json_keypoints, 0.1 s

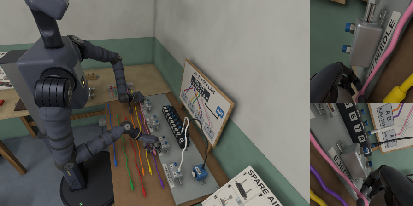R 455 -232 34, 22 -54 -81, 97 7 22, 1, tips 18 34 107, 19 56 108, 6 44 68, -10 41 60, -21 40 55. L 440 281 12, 12 65 -75, -97 -8 -22, 1, tips 17 -34 106, 19 -57 108, 7 -43 71, -10 -40 63, -21 -40 57. Base. Camera 304 -762 843, 19 75 -63, 98 -21 4
{"right": {"points": [428.1, -167.3, 131.5, 444.5, -232.4, 31.4, 465.3, -230.8, 36.1], "thumb": [17.5, 33.8, 106.5], "index": [18.6, 56.3, 108.0], "middle": [6.2, 44.1, 67.8], "ring": [-10.0, 41.3, 60.4], "little": [-21.4, 40.0, 54.8]}, "left": {"points": [425.5, 202.7, 102.2, 429.5, 280.1, 10.0, 449.7, 281.7, 14.6], "thumb": [17.0, -34.2, 106.0], "index": [18.7, -56.7, 107.7], "middle": [6.6, -43.2, 70.9], "ring": [-9.6, -40.3, 63.2], "little": [-21.3, -39.6, 56.9]}, "base": [0.0, 0.0, 0.000]}

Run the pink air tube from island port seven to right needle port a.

{"right": {"points": [429.3, -169.1, 137.4, 446.2, -232.0, 36.1, 465.7, -230.6, 40.5], "thumb": [18.4, 43.7, 101.6], "index": [20.5, 46.4, 103.0], "middle": [6.2, 44.1, 65.3], "ring": [-10.0, 42.3, 58.1], "little": [-21.4, 41.0, 53.2]}, "left": {"points": [425.6, 205.6, 105.5, 429.8, 281.9, 12.4, 449.2, 283.5, 16.8], "thumb": [19.5, -52.2, 95.5], "index": [22.2, -39.2, 96.8], "middle": [6.6, -43.2, 68.4], "ring": [-9.6, -40.8, 60.6], "little": [-21.3, -40.6, 54.9]}}
